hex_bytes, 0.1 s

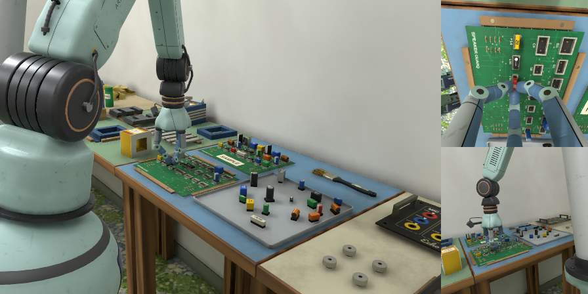R -117 377 1021, -1 100 2, 98 0 20, 3, tips 0 -10 146, 8 6 146, -7 4 146. Base. Camera 411, 1 31 95, 100 -3 0

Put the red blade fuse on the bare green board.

80D7FD80D8277F07ACFFF800800800800800800800800800800800800
